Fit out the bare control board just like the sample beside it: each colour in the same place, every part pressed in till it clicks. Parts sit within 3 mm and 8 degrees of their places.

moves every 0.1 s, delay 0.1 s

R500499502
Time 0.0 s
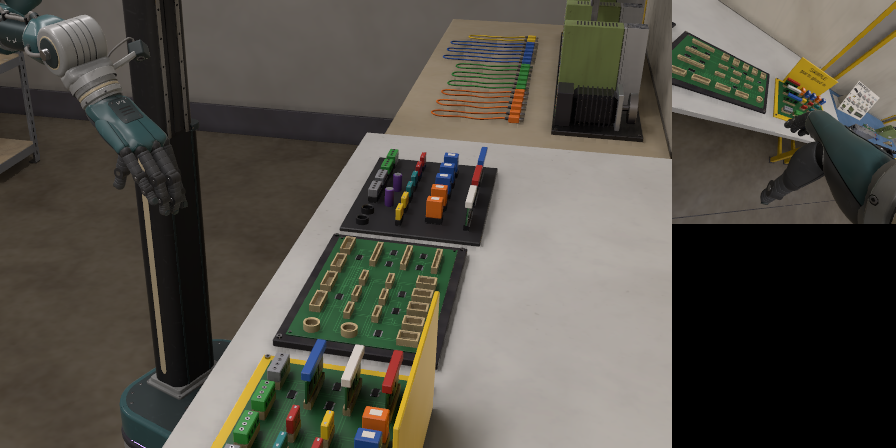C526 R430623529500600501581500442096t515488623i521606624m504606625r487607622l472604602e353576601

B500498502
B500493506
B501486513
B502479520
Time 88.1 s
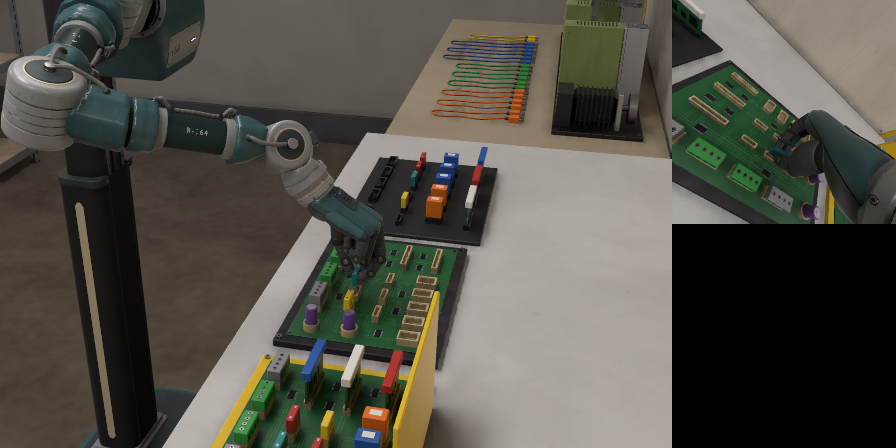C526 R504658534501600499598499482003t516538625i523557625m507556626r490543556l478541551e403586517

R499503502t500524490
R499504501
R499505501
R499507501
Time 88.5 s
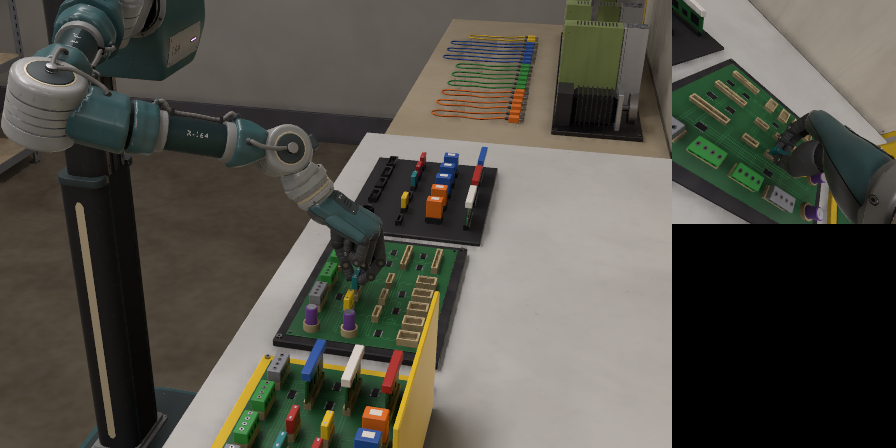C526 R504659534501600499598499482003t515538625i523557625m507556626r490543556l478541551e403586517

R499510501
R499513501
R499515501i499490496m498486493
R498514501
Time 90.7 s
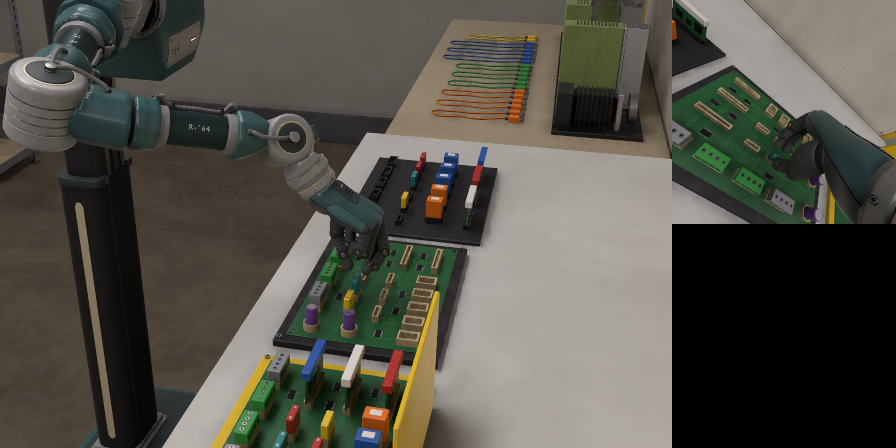C526 R505656537501600499598499482013t515533625i524561625m507560626r490542556l478541551e404586517

R513499548500501500500i500503500m499505500r500500503l500499503e528509503
R514499552r500500502l500500502
R514500553500501500500r500500502
R514500553500501500500t500500499r500500502l500500502
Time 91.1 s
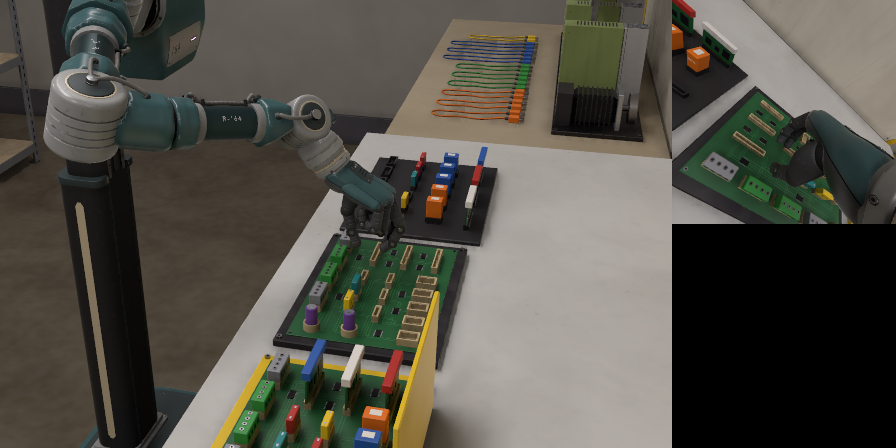C526 R511656558501600499598499481030t515524625i524569625m506569625r490541562l478539556e415591519

R514500553500501500500r500500502
R513500553500501500500r500500502l500500502e542515518
R513499553500501500500r500500502e543513521
R514499553500501500500l501500502e542515525
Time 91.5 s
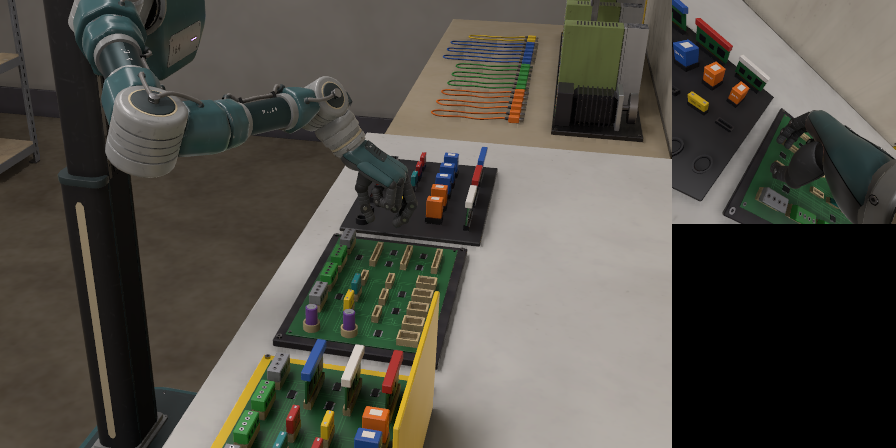C526 R518656581501600499598499479030t515524624i524569625m506569625r490541564l478539558e433598525

R514500553e542514529
R514500552500501500500e541512532
R514499552e539511535
R514499553500501500500e537511538
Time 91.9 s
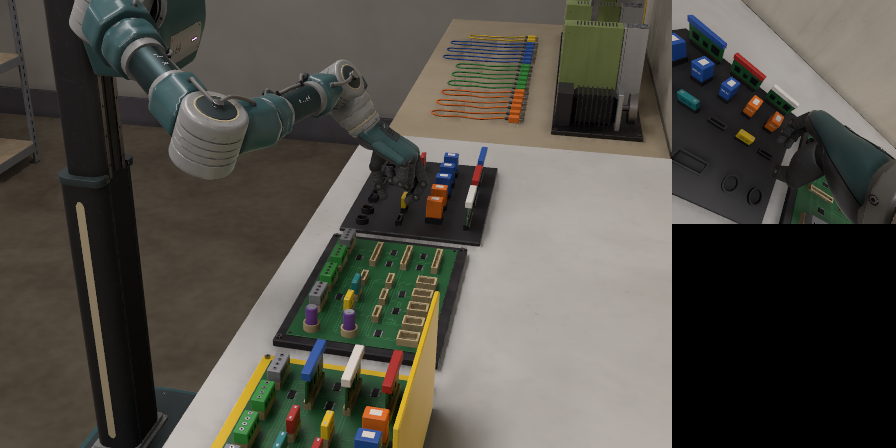C526 R524656603500600500597499477030t515524624i524569625m506569625r490541566l479539560e452604537

R514500553500501500500e535509541
R514500553500501500500e532507543
R514499552500501500500e529505544
R514500552e526505546
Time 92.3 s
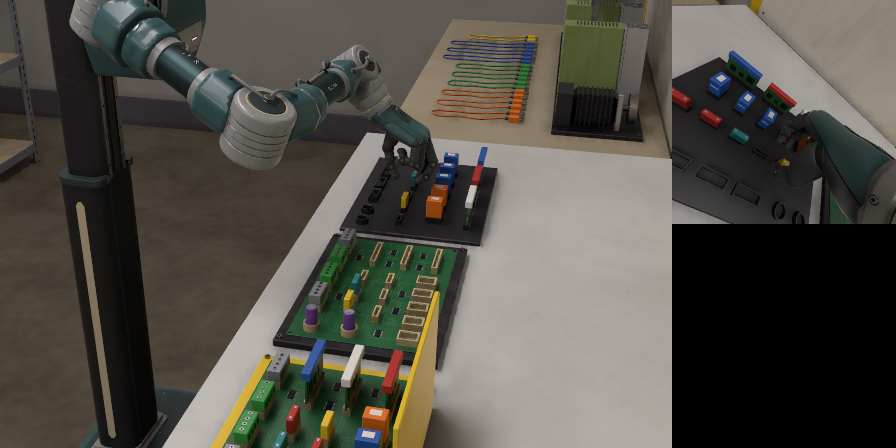C526 R531656626500600500597500476030t515524624i524569625m506569625r490541566l479539560e467608555

R513500552500501500500e523503547
R512499548
R510499541500501499500
R507502527
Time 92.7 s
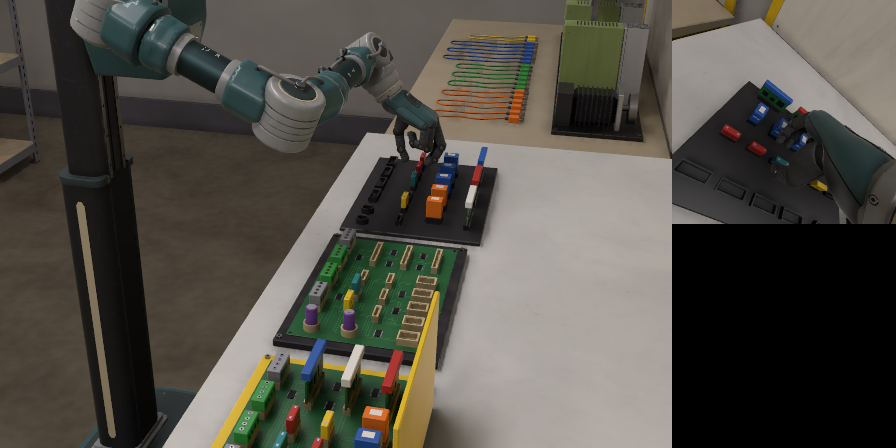C526 R537656647500600500597500475030t515524624i524569625m506569625r490541566l479539560e477610575

R503503514
R500502505
R499501501
hold
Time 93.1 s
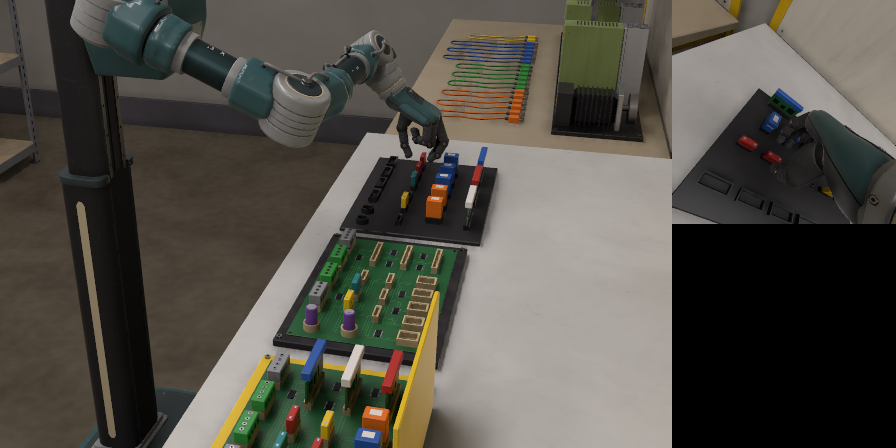C526 R538657652500600500597500474030t515524624i524569625m506569625r490541566l479539560e479610583

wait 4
R499500500
hold
hold
hold
R499506501t500504500i500495500m500495500
R499513501
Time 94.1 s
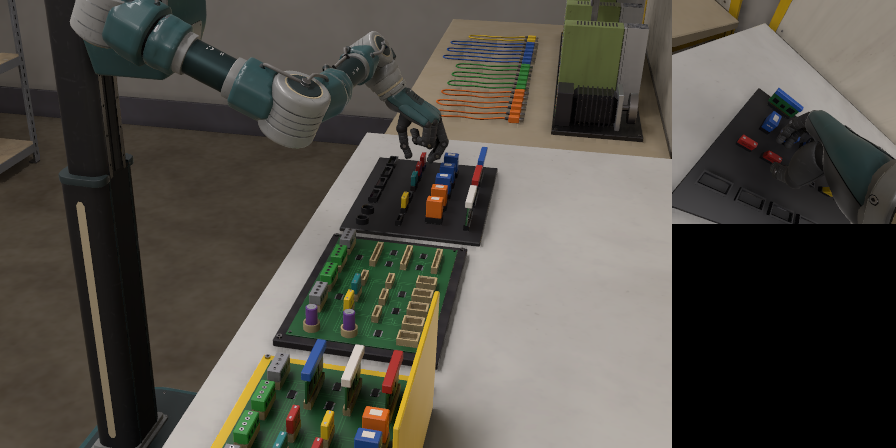C526 R538658652500600500597500474030t515524624i524569625m506569625r490541566l479539560e479611582

R498514501i500495500m500495500
R499510501t499503500i500495500m500495500
R499505501t499503500i500495500m500495500
R499502501i500495500m500495500
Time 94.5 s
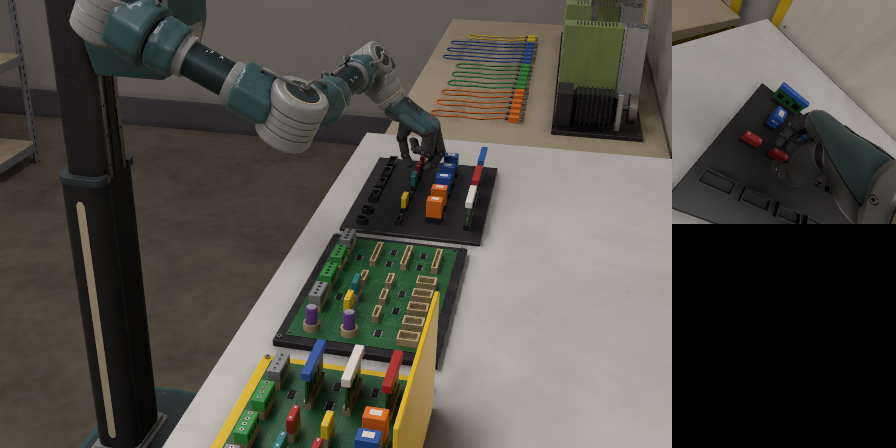C526 R538663652500600500597500474020t515528624i524563625m506563625r490541566l479539560e478613583

Rt500503500i500495500m500495500
Rt500503500i500495500m500495500
Rt500504500i500495500m500495500
R499498500t500504500i500494500m500495500
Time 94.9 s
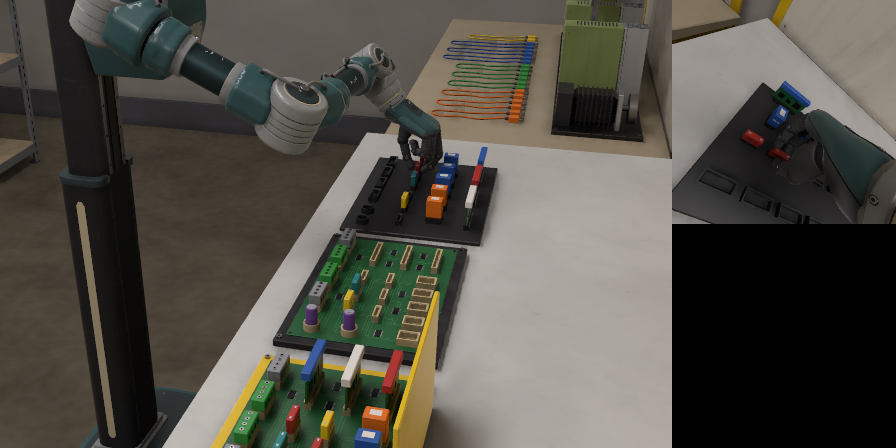C526 R538663652500600500597500474011t515531624i524557626m506558625r490541566l479539560e478613583

R499493501t500504501i499497500m500499500e503494499
R499487501t501507498i498496498m500496498l500500499
R499478500t502516494i497492496m499492495r500500497l500500497
R498474497t503523490i497489494m499489493
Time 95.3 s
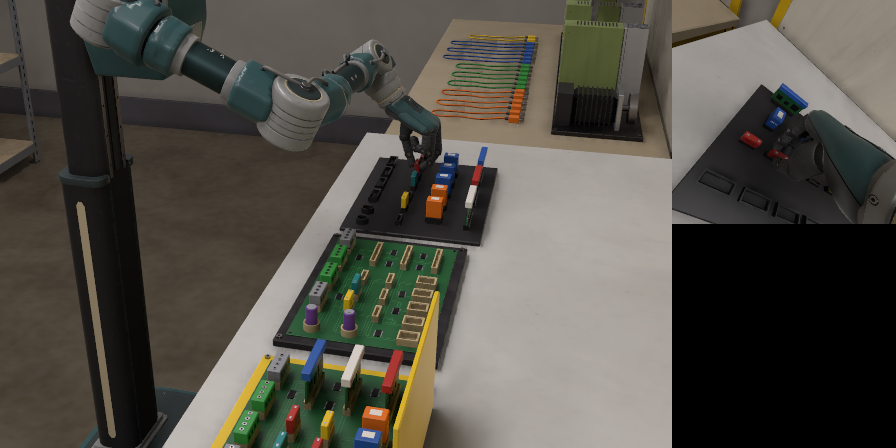C526 R538661652500600500597500474006t515533625i524554626m506555626r490541566l479539560e479611583

R496479489l501500497
R493489478i498487495m500489495r500500497l501501497
R489495465t502521492e489497465
R486499454r500500497l500500498e483497456
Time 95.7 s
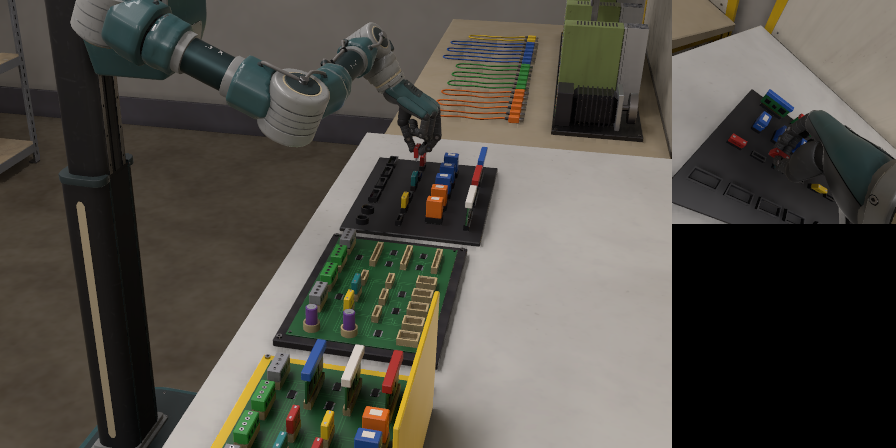C526 R537652647500600500597499474003t515535624i524554625m506554625r491541562l479539556e479609577

R485500450i496488495m498488494r499500497l500500498e478497453
R484500450e474497453
R484500450e472496456
R485500450i497489495r500501498l500501498e469494457
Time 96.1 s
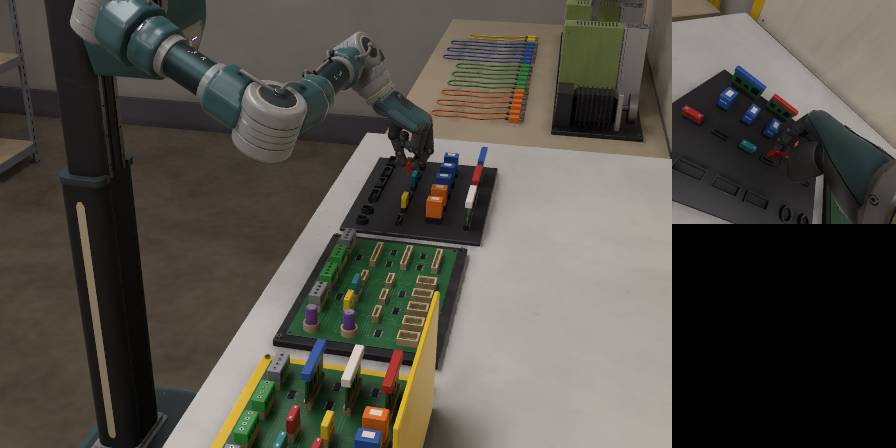C526 R531652626501600500597499474003t515535624i524553625m508554626r490540559l479540553e469607557

R485499450
R485499450
R485500450
R485500450t503522492m497487493r500502499l500501499e460487467
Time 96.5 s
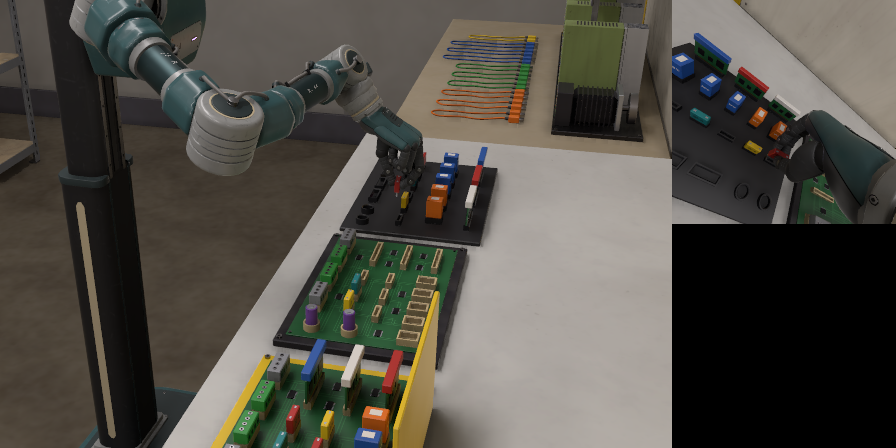C526 R524652604501600500597499474003t515535624i524553625m508554626r490541557l478541551e455605540

R485499450e459485470
R485499450e457485473
R485500450e456484476
R485499450
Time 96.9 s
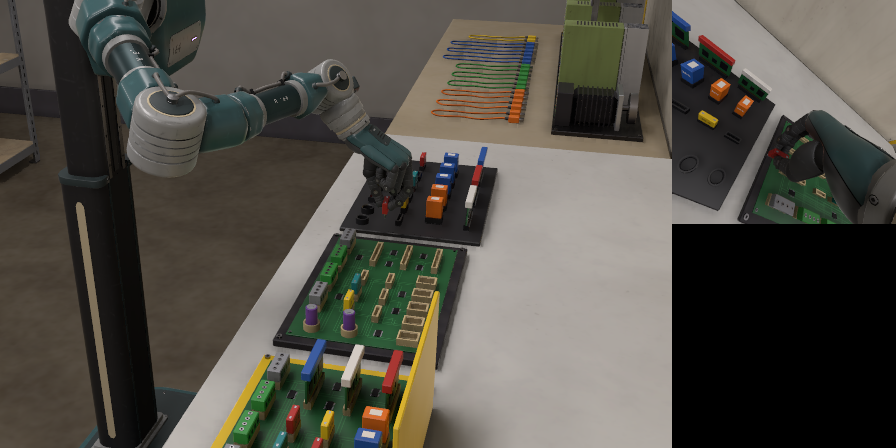C526 R518652581500600500597500474003t515535624i524553625m508554625r490543556l478542551e437599526

R485499450
R485501451
R486507455
R488512462
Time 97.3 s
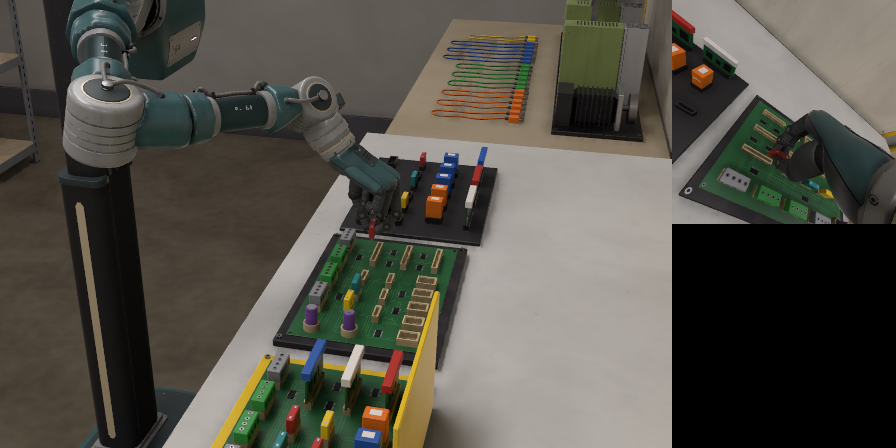C526 R511652559500600500597500474003t515535624i524553625m508554625r490543556l478542551e418592519

R492512475
R496511487
R498506496
R499502500t504522491i497490496
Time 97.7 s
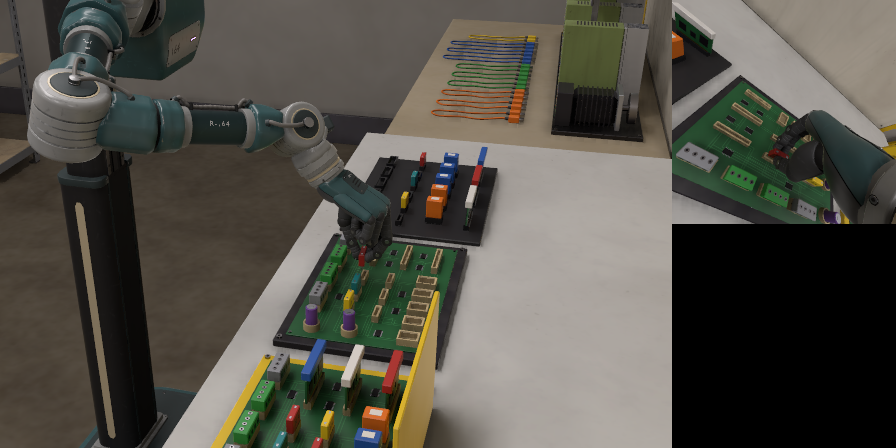C526 R508657547500600500597500474003t515535624i524553625m508554625r490543556l478542550e410590518

hold
hold
R500500502497503499500
R501501502495505499500
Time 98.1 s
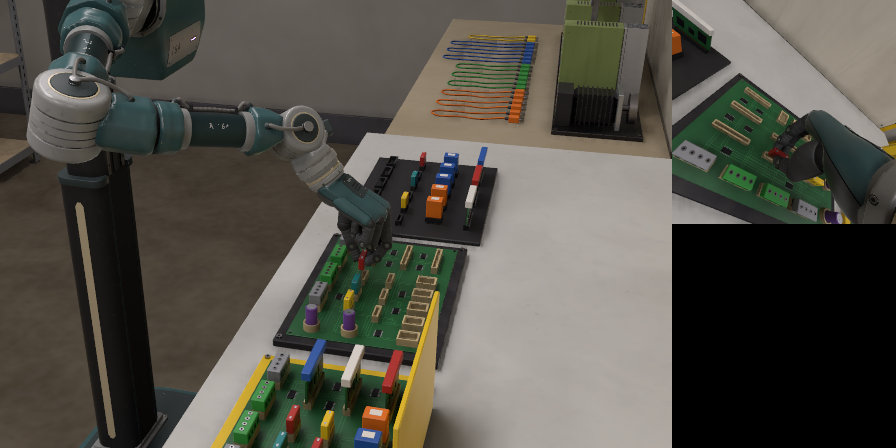C526 R508658546500600500597500474003t516535624i525553626m508554625r490543556l478542550e410591518

R501502502
R500502501
R499504501
R499505501
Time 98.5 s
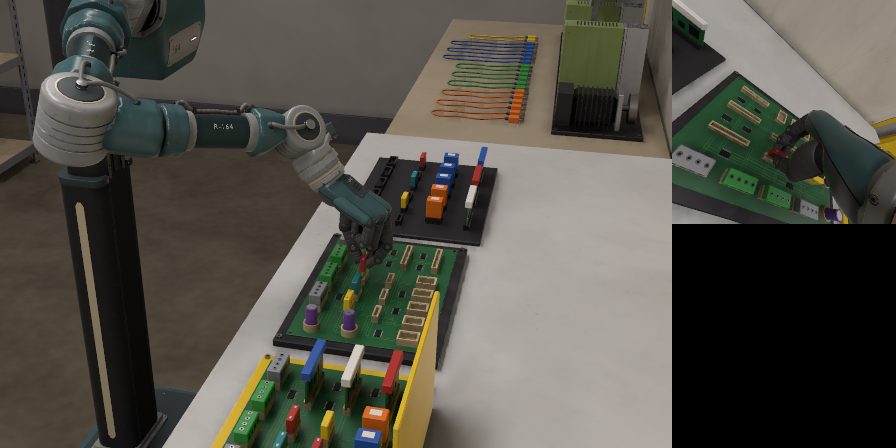C526 R508659546501600496595498470003t516535624i525554626m508554625r490543556l478542550e412592518

R499507501
R499510501
R499514501
R498516501
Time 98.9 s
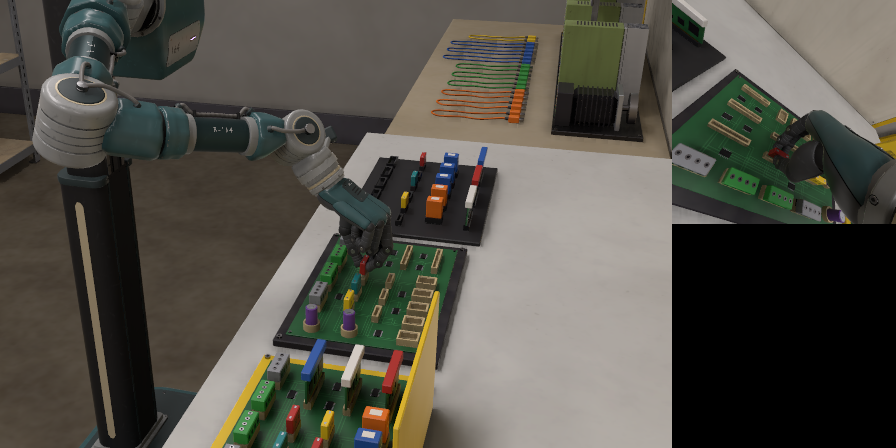C526 R508661546502600495595497470003t516536624i525553626m508554625r490543556l478542550e412593519

R497515501t502521492i496488495m497489494
R497512501
R498503501
R498499501
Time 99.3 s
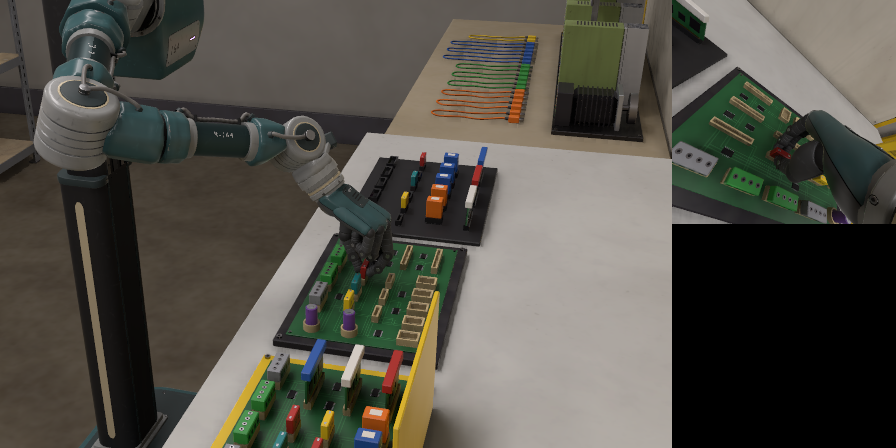C526 R508663546502600496595497470003t514536623i523553626m506554625r490543556l478542550e413594519

R498497500
R498495500e500494499
hold
hold
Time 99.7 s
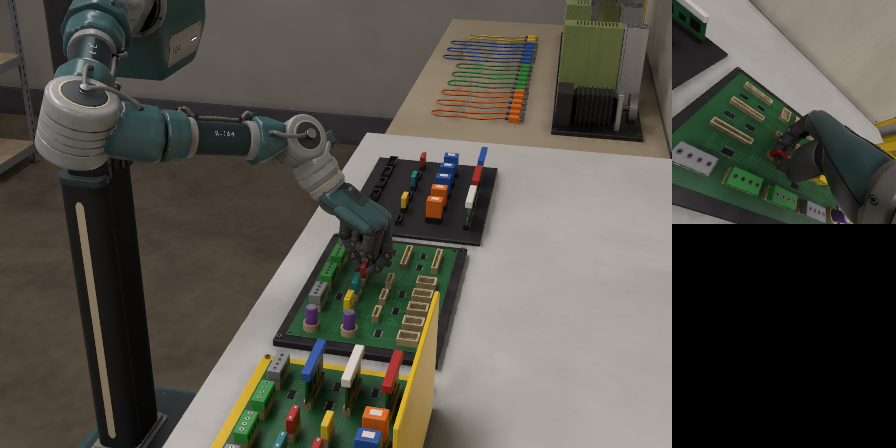C526 R508662546501600496595498470003t514535623i523553626m506554625r490543556l478542550e412593519

hold
R499498501t501511496i499494497m500494497
Rt500499500i500499500m500499500
R499493501i500501500m500501500
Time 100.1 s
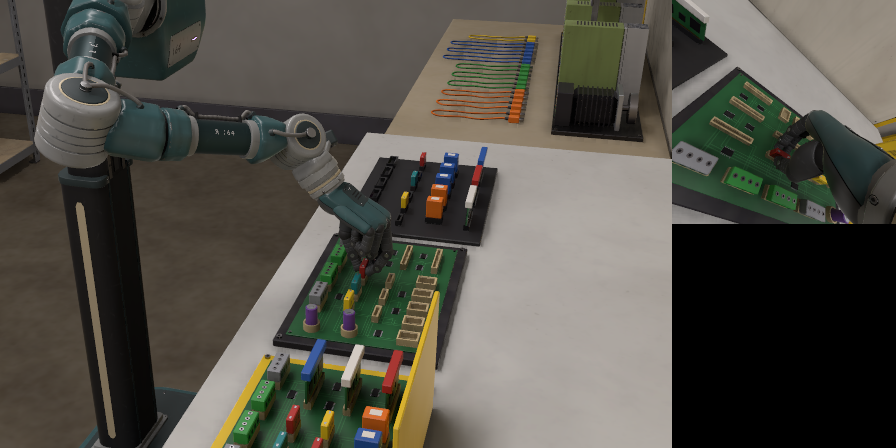C526 R508662546501600496595498470004t514535624i523554626m506554625r490543556l478542550e412592519

R499487501t500499500i500501500m500502500
R499485502t500499500i499502500
R500486505t500497500i499503500m500502500
R503491513t500492500i500511500m500510500r500498504l500499503
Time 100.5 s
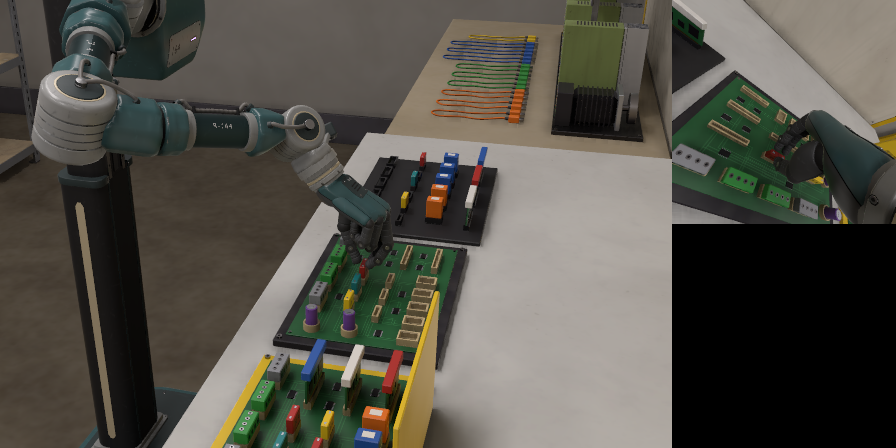C526 R508658546501600496595498470007t514533624i523555626m506557626r490543556l478542550e412591518

R506497523t501490501i501513500m500512500r500499504
R510500536t501494501r500498507l501498506
R512500547l500499503
R513500552501499500500r500500503e537515513
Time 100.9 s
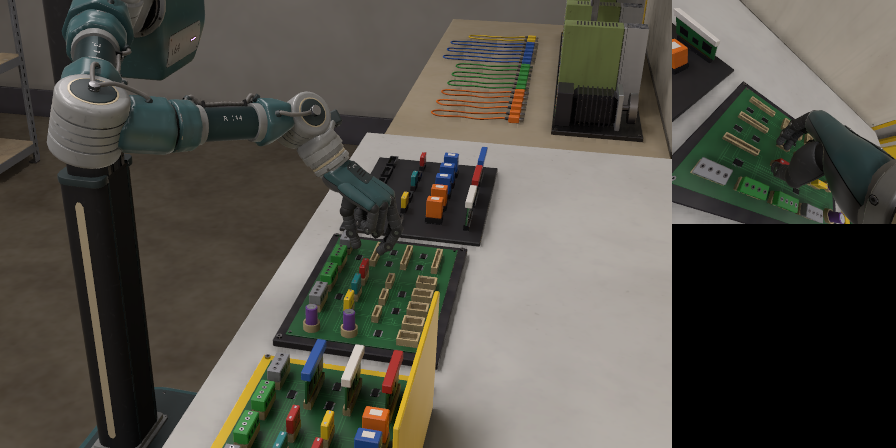C526 R511656555501600496595498470028t515524624i523568626m506568626r490541560l478540554e418594520

R514500552r500500502l500500502e538514515
R513500552r500500502e539514518
R513499552500499500500
R514499552r500500502l500500502
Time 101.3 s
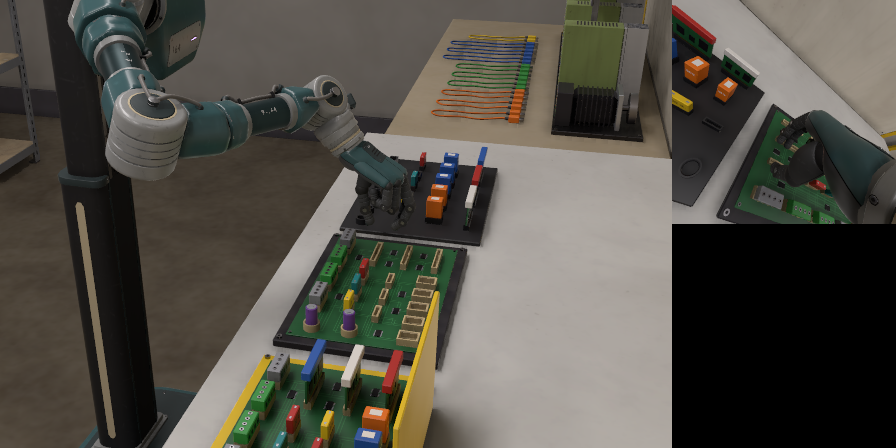C526 R517656578501600497596498471030t515524625i523569626m506569626r490541564l478540557e435600526

R514500552501499500500
R513500552l501500501e537511530
R513499551501499500500e536508532
R514499552e535507535
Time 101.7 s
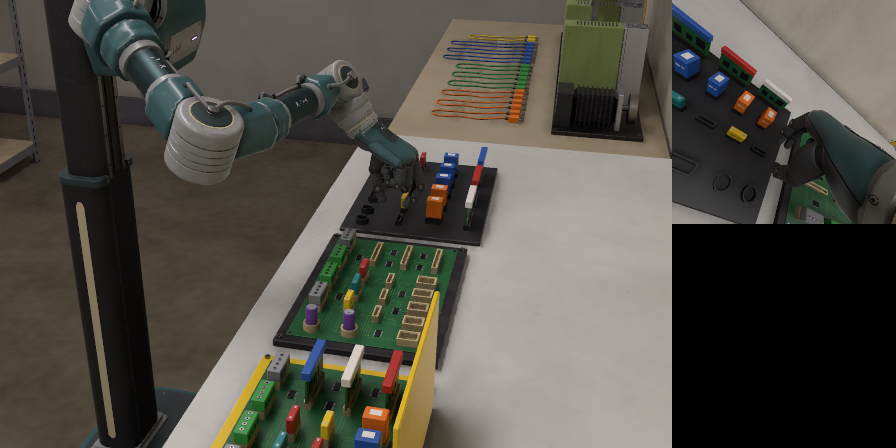C526 R523656597501600498596499472030t515524625i523569626m506569626r490541566l478540559e452607539

R514500552501499500500
R513500552
R513500551501499500500
R512499547e523502538
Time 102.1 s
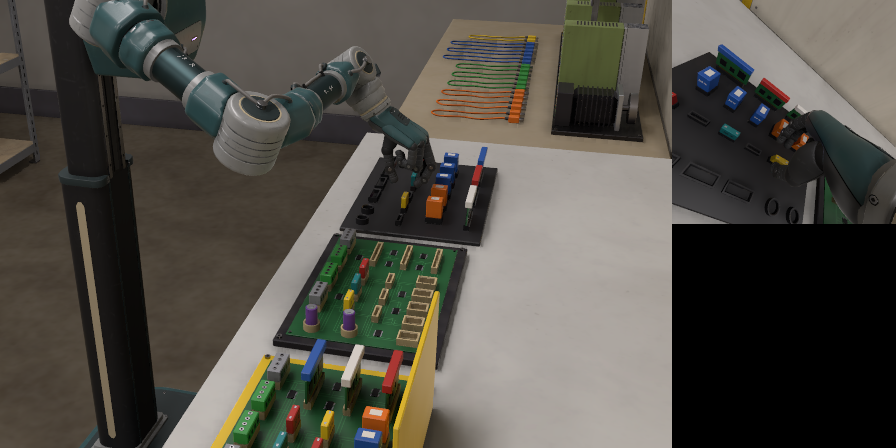C526 R530656622500600499596499473030t515524625i523569626m506569626r490541566l479540559e466610555

R510500540
R506502526
R502503514
R501502505
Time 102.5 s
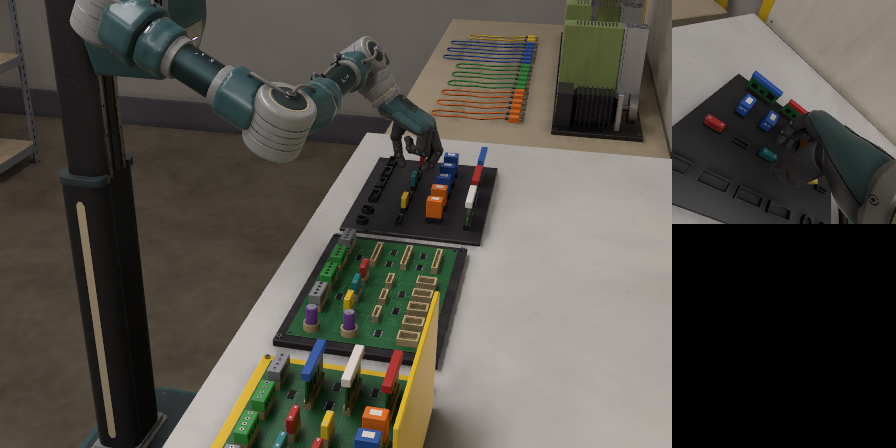C526 R534656638500600499597500474030t515524625i523569626m506569626r490541566l479540559e474611569

R500500502
hold
hold
hold
R499507501t500504500i500495500m500496500
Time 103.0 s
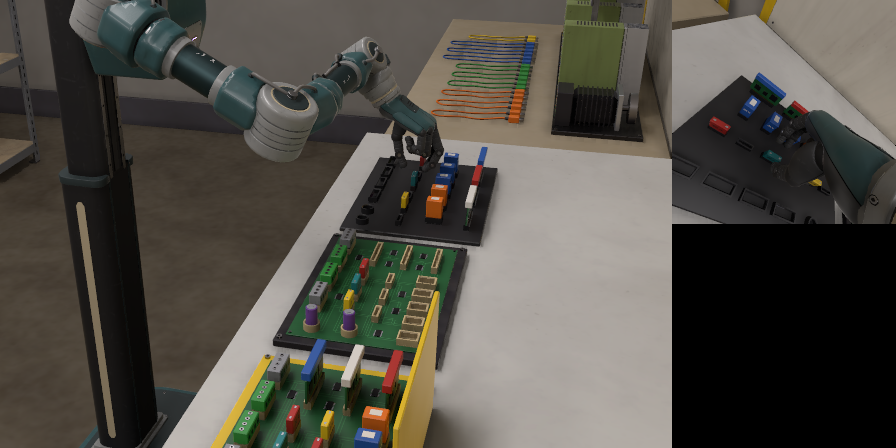C526 R535657640500600500597500474030t515524625i523569626m506569626r490541566l479540559e475612571

R499514501t500507500i500493500m500494500
R499515501i500493500m500494500
R500511501t500506499i500493499m500494499
R500506501500499500500t500506499i500493499m500494499
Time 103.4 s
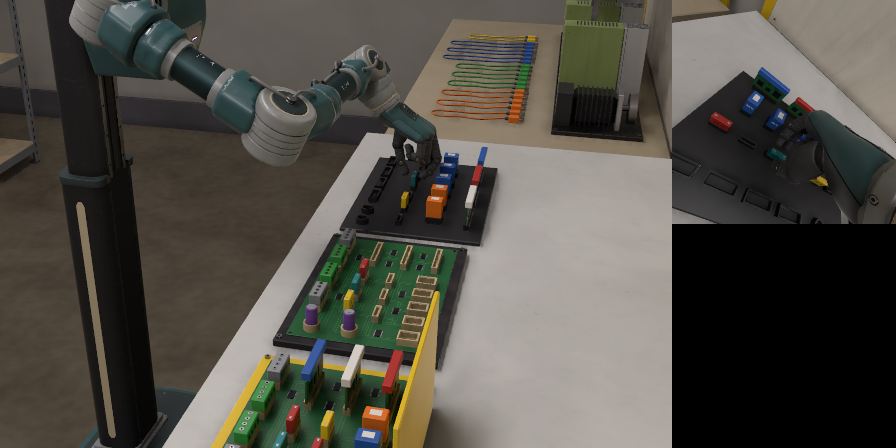C526 R535662640500600500596500474019t515530625i523563626m506564626r490541566l479540559e474614571

Rt500505500i500494500m500494500
Ri500495500m500495500
Rt500503500i500495500m500495500
Rt500504499i500497499m500498499
